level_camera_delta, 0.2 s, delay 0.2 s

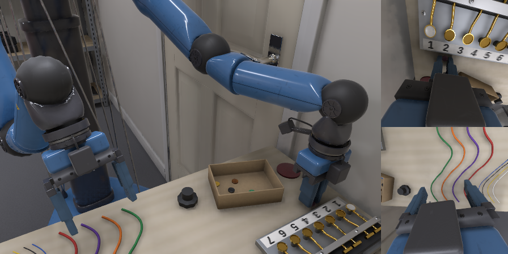R -150 360 331, 31 91 -28, -80 9 -60, 94. L 251 429 426, -1 100 2, -88 0 -48, 14. Camera 443, 0 52 86, 100 0 0

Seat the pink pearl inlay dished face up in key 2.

R500500500 L502466497499500499498
